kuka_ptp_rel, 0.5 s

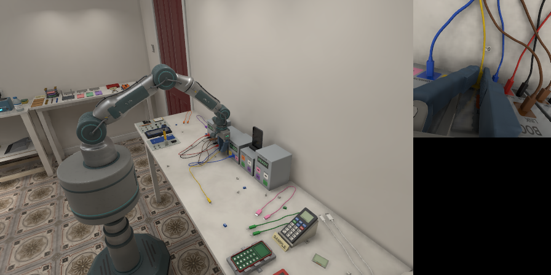R joints 8 57 78 3 45 -8, 683 -83 33, 0 4 -100, 4 100 4, 8. Torso joints 224. Base. Camera 33 -1132 776, 41 78 -47, 87 -49 -5

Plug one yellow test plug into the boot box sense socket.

PTP_REL {A1 -0.02, A2 -0.26, A3 0.29, A4 0.05, A5 0.19, A6 0.40}
GRIP(14.6)
